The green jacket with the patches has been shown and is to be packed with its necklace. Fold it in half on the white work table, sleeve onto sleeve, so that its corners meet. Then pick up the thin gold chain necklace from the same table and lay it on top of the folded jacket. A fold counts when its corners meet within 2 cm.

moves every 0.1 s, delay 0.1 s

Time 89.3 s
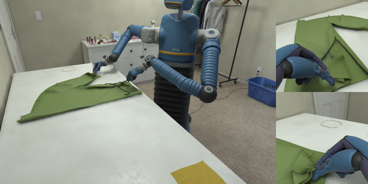C527 R397667670454567442422500562005t509519644i517536640m506541571r491535558e486585789 L488655605471586541582500557010t517476644i515436642m506466580r491469570e612640516

Rt504488499i498534503r500499507
Rt500487498i499529502r500499506
Rt499495499i500510500m500499503
Ri500501500 Lt498506499
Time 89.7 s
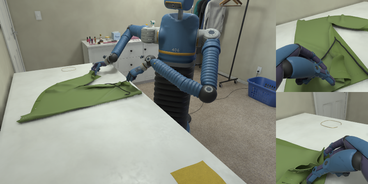C527 R397667670454567442422500562030t516509644i515574642m506535578r491532568e486585789 L488655605472586541582500557010t517476644i515436642m506466580r491469570e612640516

R501497500t499502500i500499500
R501491501t500511502i501491499m501499499r500501498
R499484501t500520502i501483496m501500496r500500496e498488500
R495476503500501500500r500500496e497481500
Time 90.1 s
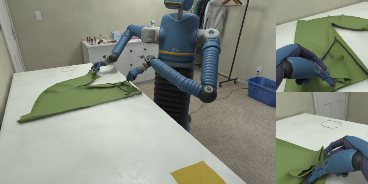C527 R397666670454567442422500562028t516511645i515573642m506535579r491531570e486584789 L488655605471586541582500557013t517478644i515436642m506466581r491469570e612640516

R489470505500503499500t498509499i500494499m500500496r500501496e493475498
R482470504502507496500t498503499i500500502m500500496r500501496
R475473500503511494500t498501499m500500496
R468477493504514493500t498489499i499508503m500497505r500499507
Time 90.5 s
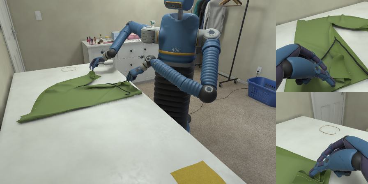C527 R393655672453569445425501566008t516525645i516560640m506537575r491532564e482574788 L488655605471586541582500557013t517479644i515436642m506466581r491469570e613640516

R464481487505515492500t498486499i499511502r500499507
R461484480505514492500t499486499i499512501r500500506
R460487474505514492500
R460489468504513493500i500503500
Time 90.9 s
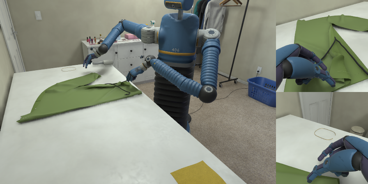C527 R378648667452577459440504580026t516512644i515571642m506535578r491531570e461571779 L488655605472586541582500557013t517479644i515436642m506466581r491469570e612640516

R462492464504512494500
R464494463504511494500
R466495461504510495500e446511449 Lt499503498
R468497459503510495500
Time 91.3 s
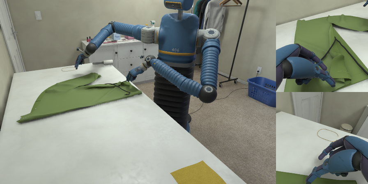C527 R361646654454584472455505589030t516509644i515574642m506534579r491532571e436574760 L488655605472586541582500557013t517479644i515436642m506466581r491469570e613640516

R470499458503510495500
R472501457503510495500
R474503456503510495500
R478504457503510495500
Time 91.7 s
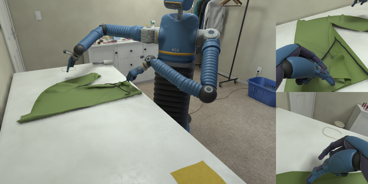C527 R348647636458589482469504595030t516509644i515574642m506534579r491532571e416577737 L488655605471586541582500557010t517476644i515436642m506466581r491469570e613640516

R481506458503509495500
R486507463503508496500
R490507469502507497500
R495506478502506497500
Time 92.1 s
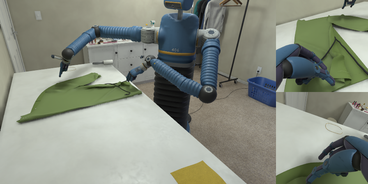C527 R340650619463593492482501598030t516509644i515574642m506534579r491532571e404577713 L488655605472586541582500557010t517476644i515436642m506466581r491469570e613640516

R498505485501504498500
R500502492501503499500
hold
hold
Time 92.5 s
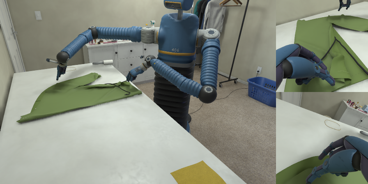C527 R338653612466594497489500599030t516509644i515574642m506534579r491532571e400578702 L488655605471586541582500557010t517476644i515436642m506466581r491469570e613640516

hold
L496503492500502500500
R501498500 L490509484500504500500t499510498i500496500
L485515480t499513498i500493500
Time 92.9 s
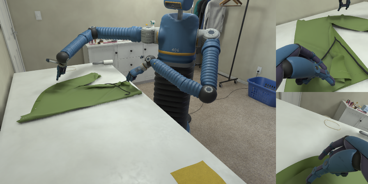C527 R338653612466594497490500599030t516509644i515574642m506534579r491532571e400578702 L487656604472586542583500556010t517476644i515436642m506466581r491469570e613640516

L483519481
L485520486e497503503
L489517494m500499501
R501497501 L493511503
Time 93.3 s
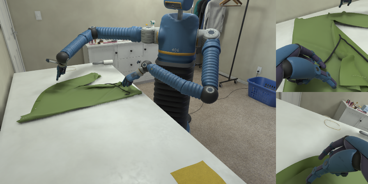C527 R338653612466594497490500599030t516509644i515574642m506534579r491532571e400578701 L481664597473586543584499554020t517483644i515429642m506466581r491469570e615640516

L495506510
L493501517
L491499521t498506499
L490499524
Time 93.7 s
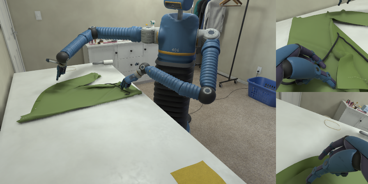C527 R338653612466594497490500599030t516509644i515574642m506534579r491532571e400578702 L477667600473586543584500554021t517483644i515429642m506465582r491469570e611643518

L490499525m500500499
L490498526e474503513
L491498526t499503500m501500499
L491497525t498503500
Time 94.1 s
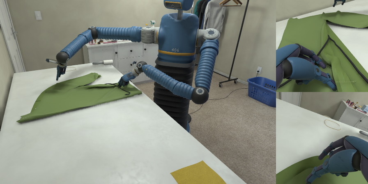C527 R338653612466594497490500599030t516509644i515574642m506534579r491532571e400578702 L472668610473586543584500554024t516486644i515429642m506466581r491469570e602646523

L491497525t499502500
L491495524
L491493525
L491492524
